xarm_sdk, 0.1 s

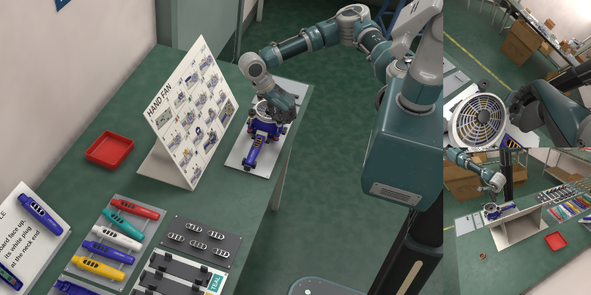R 376 -314 858, -1 -1 -100, -99 -12 1, 18, tips 14 30 124, 24 64 125, 6 63 125, -10 40 60, -21 39 55. Base. Camera 181 906 1963, 21 -66 -72, -94 -35 5
arm.set_servo_cartesian([376.1, -313.9, 857.9, 179.6, -0.6, -83.1])
arm.set_gripper_position(162)
arm.move_thumb(14.0, 30.1, 123.7)
arm.move_index(23.7, 63.8, 125.2)
arm.move_middle(5.7, 63.0, 125.0)
arm.move_ring(-9.5, 39.8, 60.3)
arm.move_little(-21.0, 39.2, 54.5)
base.move(0.0, 0.0, 0.0)

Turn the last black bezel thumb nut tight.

arm.set_servo_cartesian([376.4, -314.1, 858.5, 179.6, -0.6, -106.1])
arm.set_gripper_position(31)
arm.move_thumb(16.1, 39.1, 121.7)
arm.move_index(22.6, 58.8, 124.2)
arm.move_middle(5.6, 58.4, 123.3)
arm.move_ring(-9.5, 39.9, 58.1)
arm.move_little(-21.0, 40.2, 52.5)
base.move(0.2, 0.2, 0.0)
